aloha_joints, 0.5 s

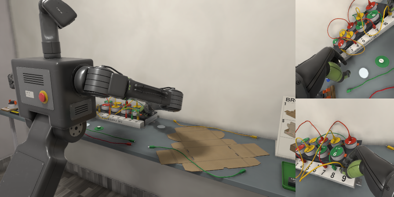R joints 68 35 -93 82 60 -14 78, 587 -24 877, -2 75 -66, 100 2 0, 0, tips 15 35 125, 17 55 126, 6 44 74, -10 40 66, -21 39 60. L joints 50 68 -52 136 45 -86 59, 410 266 970, 0 9 -100, -100 -1 -1, 9, tips 15 -30 124, 15 -64 125, 6 -44 74, -10 -40 66, -21 -39 60. Torso joints 429. Base. Camera -524 -746 1339, 83 49 -26, 51 -86 0
[0.868, 1.183, -0.901, 2.371, 0.787, -1.505, 1.035, 0.10, 0.015, -0.030, 0.124, 0.015, -0.064, 0.125, 0.006, -0.044, 0.074, -0.010, -0.040, 0.066, -0.021, -0.039, 0.060, 1.187, 0.606, -1.630, 1.426, 1.042, -0.249, 1.363, 0.00, 0.015, 0.035, 0.125, 0.017, 0.055, 0.126, 0.006, 0.044, 0.074, -0.010, 0.040, 0.066, -0.021, 0.039, 0.060, 0.429, 0.000, 0.000, 0.000]

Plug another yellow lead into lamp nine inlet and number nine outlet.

[0.868, 1.182, -0.902, 2.369, 0.786, -1.504, 1.034, 0.10, 0.015, -0.030, 0.124, 0.015, -0.064, 0.125, 0.006, -0.044, 0.074, -0.010, -0.040, 0.066, -0.021, -0.039, 0.060, 1.198, 0.612, -1.688, 1.408, 1.090, -0.161, 1.294, 0.00, 0.017, 0.055, 0.118, 0.021, 0.032, 0.117, 0.006, 0.044, 0.071, -0.010, 0.040, 0.063, -0.020, 0.039, 0.057, 0.429, 0.000, 0.000, 0.000]
